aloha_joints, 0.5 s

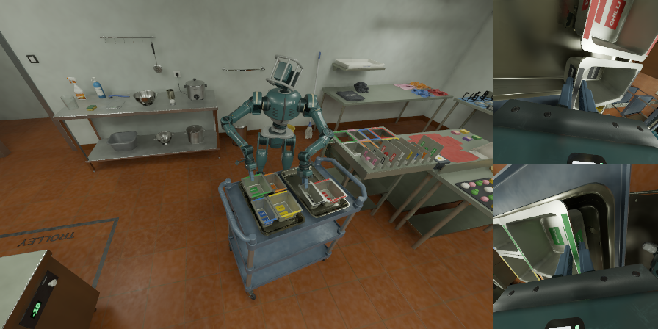R joints 73 44 -88 82 72 -55 -72, 597 -224 927, 37 17 -91, -83 -36 -41, 13. L joints 70 17 -78 63 47 -77 -19, 640 139 928, 38 16 -91, 84 35 42, 13. Torso joints 472. Base. Camera 1576 -242 1882, -76 -2 -64, -4 100 3
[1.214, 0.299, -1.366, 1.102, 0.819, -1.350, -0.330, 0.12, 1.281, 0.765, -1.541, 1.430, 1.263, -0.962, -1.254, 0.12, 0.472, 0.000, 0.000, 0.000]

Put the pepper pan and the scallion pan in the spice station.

[1.367, 0.358, -1.314, 1.248, 0.922, -1.536, -0.350, 0.00, 1.434, 0.833, -1.477, 1.583, 1.333, -1.153, -1.194, 0.00, 0.471, 0.000, 0.000, 0.000]
